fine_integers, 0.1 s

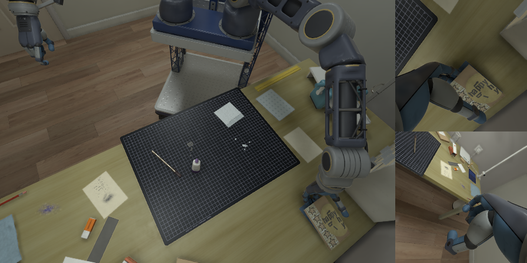R 639 -400 213, 0 0 -100, 94 34 0, 30, tips 13 10 91, 13 68 91, 5 36 62, -8 34 55. L 813 531 54, 53 61 -58, 40 42 81, 81, tips 13 10 103, 18 -87 105, 3 -93 104, -11 -91 102. Camera 1008 152 666, -47 -9 -88, -26 97 5
63899,-39957,21301,-17998,-25695,-25,2989,1291,986,9086,1283,6831,9150,543,3638,6241,-831,3355,5529,81338,53107,5441,9254,23775,12290,8060,1277,1034,10328,1761,-8663,10502,330,-9315,10432,-1067,-9051,10167

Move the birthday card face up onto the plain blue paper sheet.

63898,-39962,21297,-17996,-25692,-34,2995,1256,959,9122,1272,6814,9145,543,3639,6252,-834,3365,5480,81478,53193,5632,9259,23770,12296,8060,1281,1043,10392,1783,-8975,10358,330,-9098,10472,-1071,-9076,10157
